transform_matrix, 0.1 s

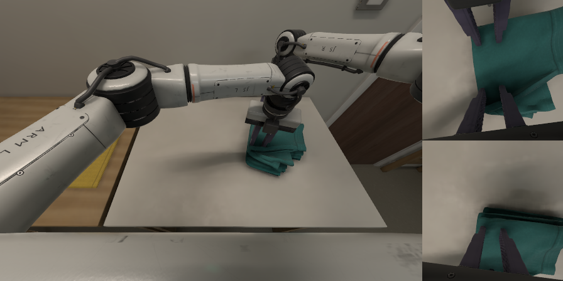R 541 -201 869, -20 6 -98, -27 -96 0, 28. L 436 -164 873, 9 -2 -100, -28 -96 0, 28. Base. Head 0 54. Camera 142 0 1295, 58 0 -81, 0 -100 0
right matrix: 0.940 -0.273 -0.204 0.541 -0.267 -0.962 0.060 -0.201 -0.212 -0.002 -0.977 0.869; gripper: 0.028
left matrix: 0.956 -0.280 0.089 0.436 -0.279 -0.960 -0.021 -0.164 0.092 -0.005 -0.996 0.873; gripper: 0.028
base: 0.000 0.000 0.000
head: 0.001 0.950

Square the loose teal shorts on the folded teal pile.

right matrix: 0.940 -0.273 -0.205 0.541 -0.268 -0.962 0.055 -0.202 -0.212 0.003 -0.977 0.868
left matrix: 0.956 -0.280 0.086 0.428 -0.279 -0.960 -0.021 -0.161 0.088 -0.004 -0.996 0.872
head: 0.002 0.949
